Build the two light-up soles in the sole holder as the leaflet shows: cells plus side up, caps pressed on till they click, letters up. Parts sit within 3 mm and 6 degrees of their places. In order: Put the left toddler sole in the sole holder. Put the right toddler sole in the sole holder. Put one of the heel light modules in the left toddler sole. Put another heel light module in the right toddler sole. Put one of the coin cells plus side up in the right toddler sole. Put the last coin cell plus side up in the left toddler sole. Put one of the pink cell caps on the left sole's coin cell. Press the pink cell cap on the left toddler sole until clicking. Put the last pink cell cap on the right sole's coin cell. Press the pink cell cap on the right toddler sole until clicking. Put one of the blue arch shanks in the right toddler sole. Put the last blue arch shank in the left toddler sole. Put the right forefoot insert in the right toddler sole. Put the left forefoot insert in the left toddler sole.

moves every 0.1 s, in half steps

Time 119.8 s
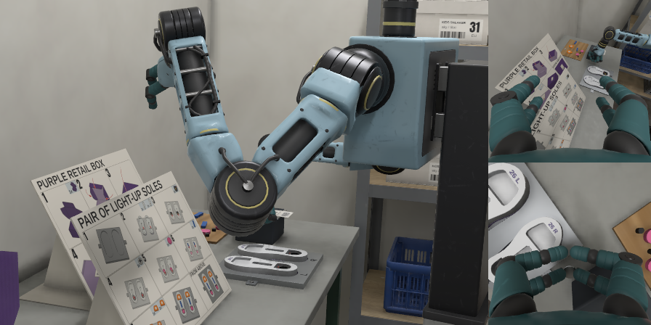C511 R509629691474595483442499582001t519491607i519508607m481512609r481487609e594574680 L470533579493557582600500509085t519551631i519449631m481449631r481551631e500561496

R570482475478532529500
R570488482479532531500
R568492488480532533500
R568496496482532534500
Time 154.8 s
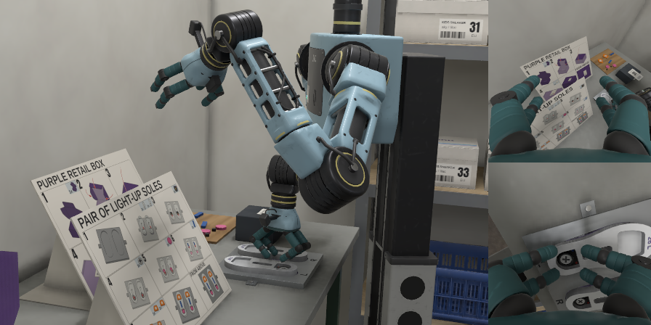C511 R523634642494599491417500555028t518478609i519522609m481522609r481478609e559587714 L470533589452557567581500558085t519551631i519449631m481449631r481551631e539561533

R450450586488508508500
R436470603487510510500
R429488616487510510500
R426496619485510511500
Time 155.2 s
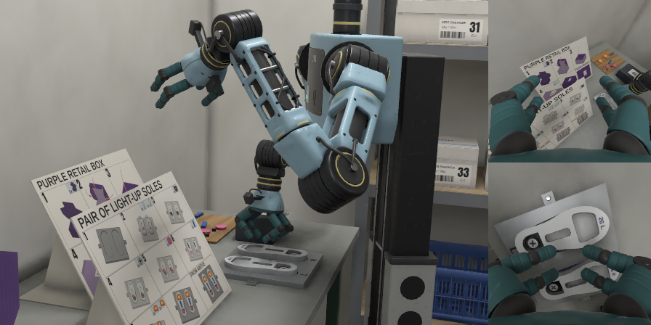C511 R512629658489598484420500560030t518477609i519523609m481523609r481477609e559583729 L470533589452557567581500558085t519551631i519449631m481449631r481551631e538561533

R426500619485510511500
R426500619486512513500e498428607
R426500619486512513500
R428500618486512513500
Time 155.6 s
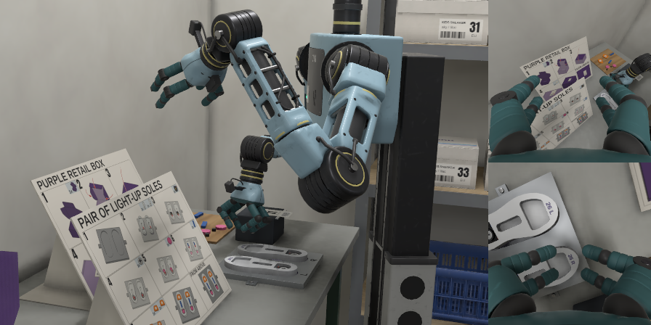C511 R499629678481595477424501565030t518477609i519523609m481523609r481477609e558572747 L470533589452557567581500558085t519551631i519449631m481449631r481551631e539561533

R428500618486510513500
R428500618487510515500
R428500618487510515500
R427500617487512515500
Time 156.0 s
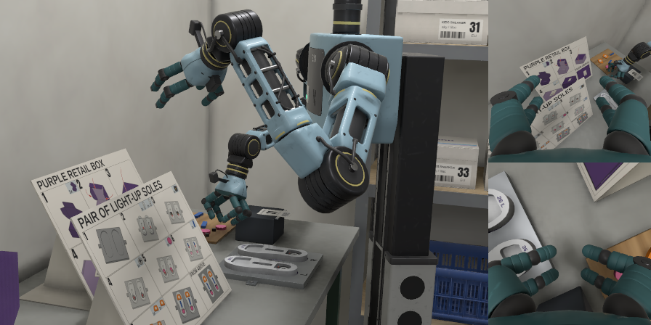C511 R487629697473592470427501569030t518477609i519523609m481523609r481477609e557558760 L470533590452557567581500558085t519551631i519449631m481449631r481551631e539561533

R428504614487512515500
R431510610487510515500
R441522594491508513500
R454534575492508511500
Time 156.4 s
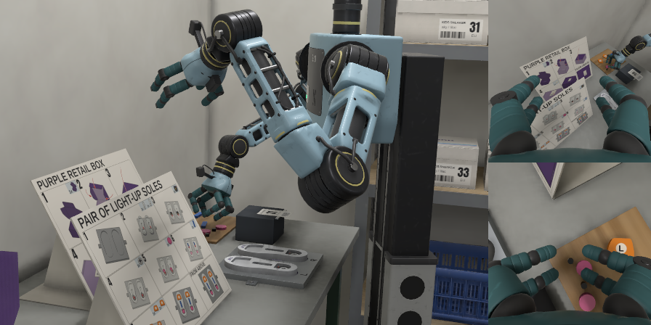C511 R475632714464587466431501573030t518477609i519523609m481523609r481477609e555548766 L470533590452557567581500558085t519551631i519449631m481449631r481551631e539561533

R471544547
R487544524
R497532508
R501516502501500502500
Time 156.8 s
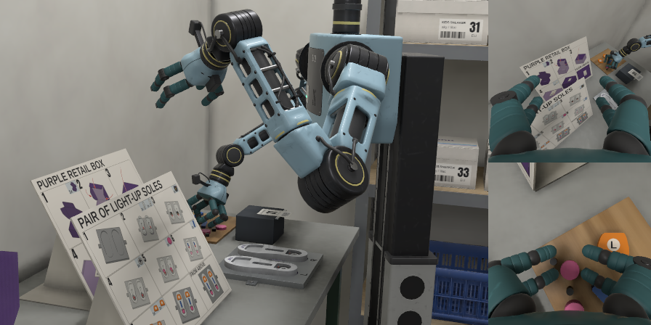C511 R472638719462586465433501574030t518477609i519523609m481523609r481477609e554551764 L470533590452557567581500558085t519551631i519449631m481449631r481551631e539561533

hold
hold
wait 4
R504498498
hold
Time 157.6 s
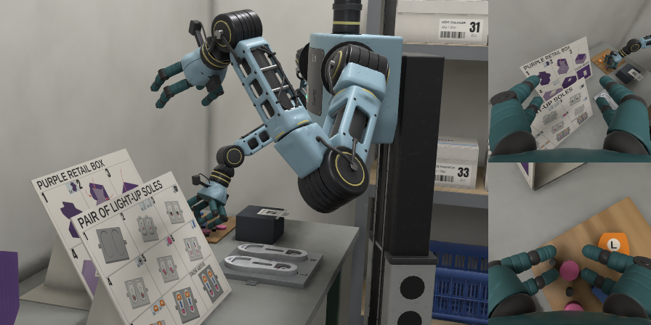C511 R472638719462585465433500574030t518477609i519523609m481523609r481477609e554552764 L470533590452557567581500558085t519551631i519449631m481449631r481551631e539561533

hold
hold
R500506500
R500512500502502499500
R500516500
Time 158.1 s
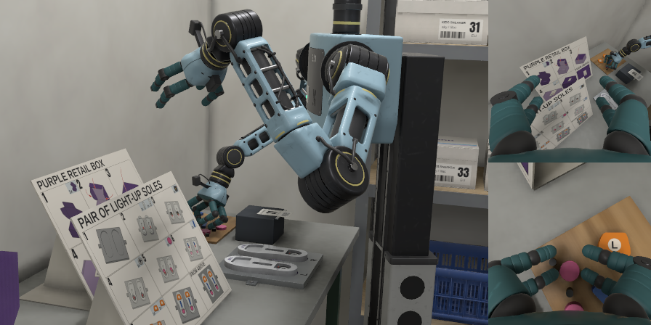C511 R472639719462586465433500574030t518477609i519523609m481523609r481477609e554553763 L470533590452557567581500558085t519551631i519449631m481449631r481551631e539561533

R502514499t500505500i500495500m500495500r500505500
R502510499
Rt500505500i500495500m500495500
R503504501t500505500i500495500m500495500r500505500
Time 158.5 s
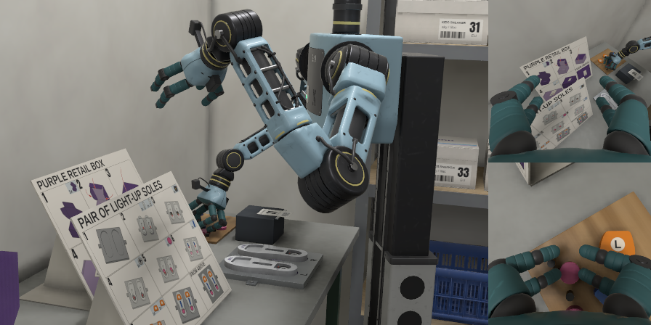C511 R472641719462586466433500575021t518482609i519519609m481519609r481481609e554555762 L470533590452557567581500558085t519551631i519449631m481449631r481551631e539561533

Rt500505500i500495500m500495500r500505500
Rm500495500
Rt500500499i500499499m500498499r500502499
Rt500499499i500499499m500497498r500503498
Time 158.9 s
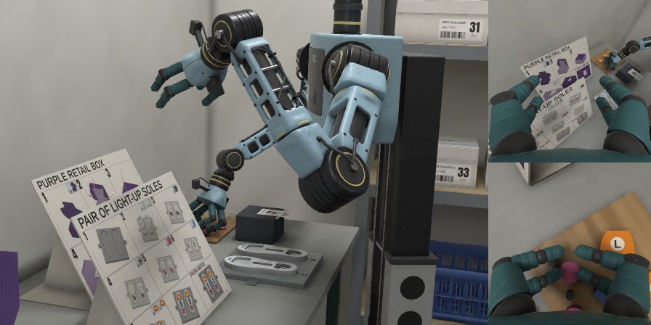C511 R472641719462586466433500575012t519486609i519514609m481518610r481482610e554554762 L470533589452557567581500558085t519551631i519449631m481449631r481551631e539561533

hold
Ri500500499
hold
R503496501
R503490501
R503482501
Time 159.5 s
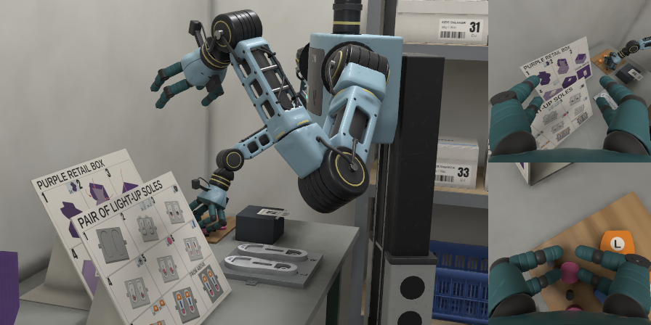C511 R472641719462586466433500575013t518485608i519514608m481518609r481482609e554554762 L470533590452557567581500558085t519551631i519449631m481449631r481551631e539561533

R502476499
hold
hold
R502496499
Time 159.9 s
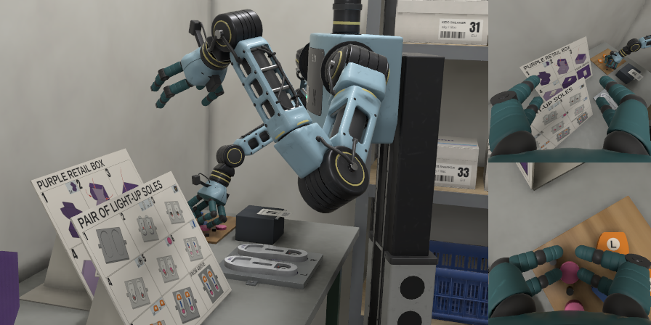C511 R472638719462586466433500575013t518485608i519514608m481518609r481482609e554552764 L470533590452557567581500558085t519551631i519449631m481449631r481551631e539561533

hold
hold
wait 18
R493486490t500501500i500499500m500496498r500504498
R484474476500498500500t500502499i500497499m500494497r500506497
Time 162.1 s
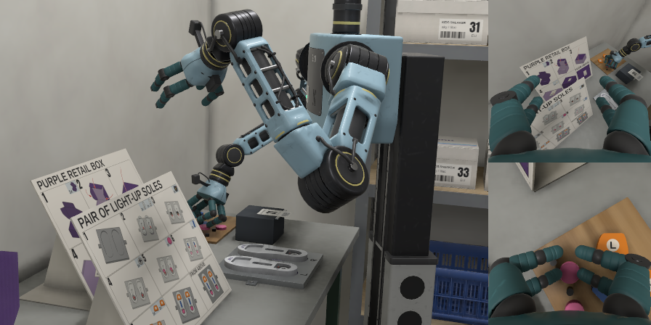C511 R472637718462586466433500575013t518485608i519514608m481518609r481482609e554552764 L470533590452557567581500558085t519551631i519449631m481449631r481551631e539561533

R478466449498496501500i500497498m500494496
R480466421498494501500i500497498r500506496
R496470398498494501500
R515474387500494500500
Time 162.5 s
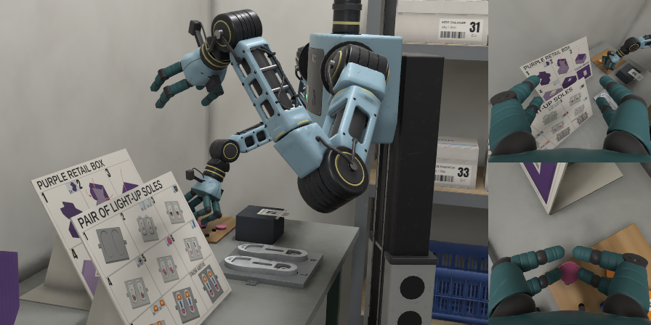C511 R469632705463586464431500572008t518487607i519511606m481518609r481482609e552557761 L470533590452557567581500558085t519551631i519449631m481449631r481551631e539561533

R536482384500494500500
R550486386
R561492389
R567494393
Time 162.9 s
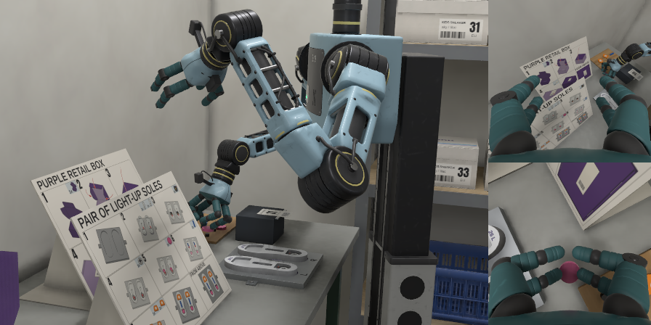C511 R477630687464586464430500571008t518487607i519511606m481518609r481482609e555566754 L470533590452557567581500558085t519551631i519449631m481449631r481551631e539561533

R572498395r500506497
R576498398498502501500e541542445
R579500401500504500500e545540441
R583502403500506500500
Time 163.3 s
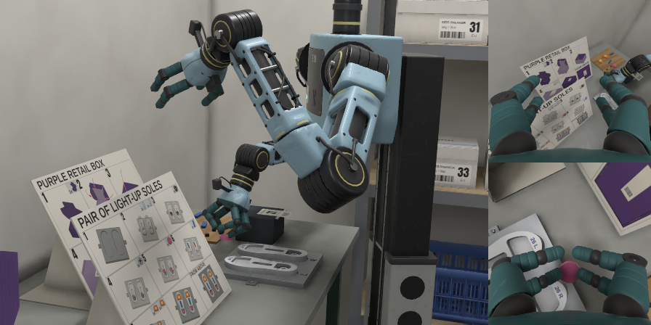C511 R489630670463586464431500572008t518487607i519511606m481518609r481482609e562573745 L470533589452557567581500558085t519551631i519449631m481449631r481551631e538561533

R584502407500506500500
R590502409
R592504414498504501500
R594506418
